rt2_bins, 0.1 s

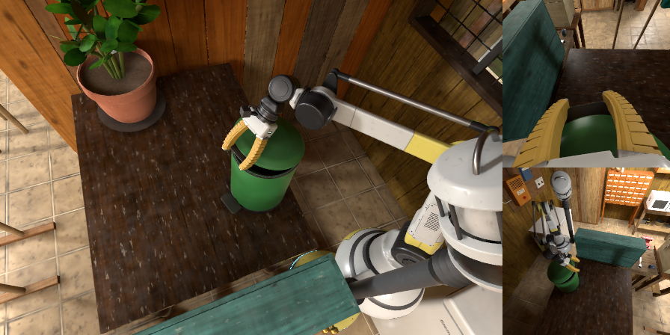R 460 448 405, -18 59 -79, 96 29 0, 66. Camera 49 612 1157, 42 -23 -88, -36 -93 7

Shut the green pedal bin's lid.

0 127 129 119 127 127 128 123
